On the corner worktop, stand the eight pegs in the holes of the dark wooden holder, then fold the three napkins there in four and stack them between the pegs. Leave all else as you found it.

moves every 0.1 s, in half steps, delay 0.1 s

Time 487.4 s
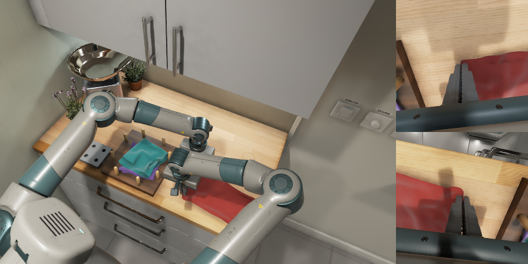C553 R498775382506600507407503537003e563679338 L509775404499599490593497463002e426688411

hold
hold
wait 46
R498492498500500502500 L498490500502500500500
R496480499 L496478501504500501500
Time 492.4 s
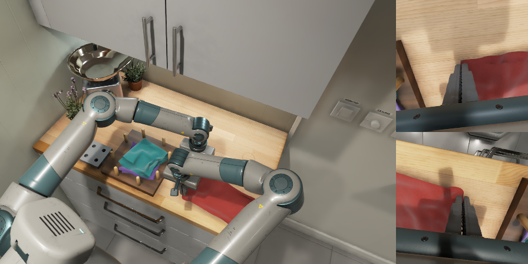C553 R498775382506600507407503537003e563679338 L509775404499599490593497463002e426688411

R496470499503500504500 L494466501505500503500
R494460499505500505500e505480483 L494460499505500505500
R492460500505500505500 L492460500505500505500
R492462500505500505500 L492462500
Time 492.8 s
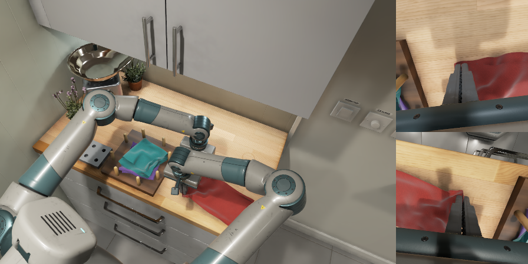C553 R498772382505600508407501537003e564677336 L508772404498600492593499463002e427685410

R494472499 L494472501503500504500
hold
hold
hold
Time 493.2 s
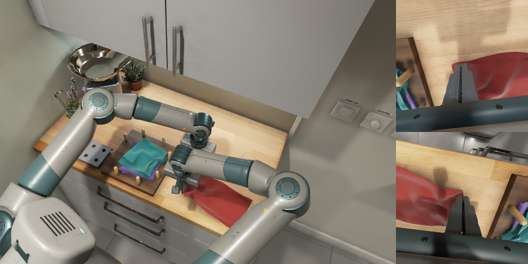C553 R497767382503599511407498537003e565675333 L508767404496600494593502463002e427682409

hold
hold
R491504496502500500500 L491504496502500498500
R484510491506498497500 L486512493503498495500
R479516488507498496500 L480518490505498493500
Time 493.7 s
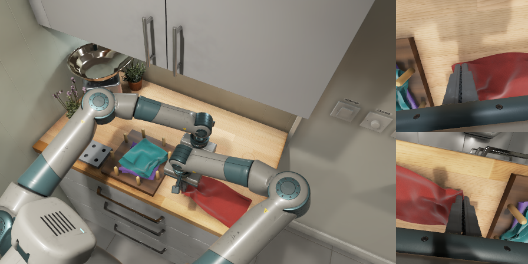C553 R497767382502599511407498537003e565675333 L508767404496600494593502463002e427682409

R477516486507496495500 L479520488504496491500
R477516486507496495500 L479520488504496491500
R477516486507496495500 L479520486504496491500
R477518486509498494500 L479520488
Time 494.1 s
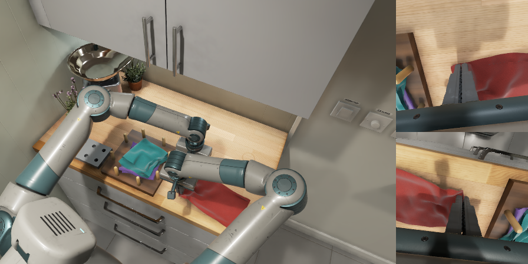C553 R494770381505599515407499536003e563675336 L505770403500600496593499465002e423681411

R477516488509498496500 L479520488503498493516
R482512491 L484514491
hold
hold
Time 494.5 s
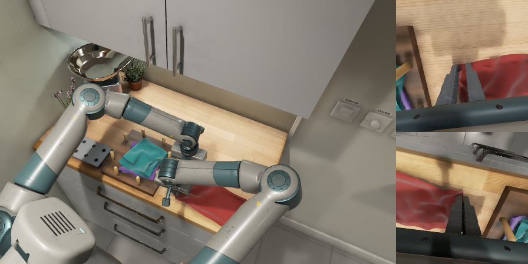C553 R491773379507598519406500535003e560675339 L502774401503600498594496466018e419681413

L499498496502500500516
L500498498
R498498498
hold
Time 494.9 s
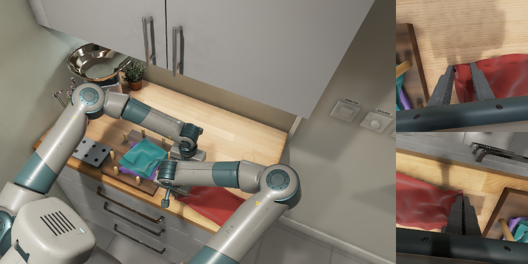C553 R491773379507598520406500534003e560676339 L502774401504600499594496466034e419681413

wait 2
L489498496500498498503
L480498492498496498506
L472498491498494498500
L472498493500494498500
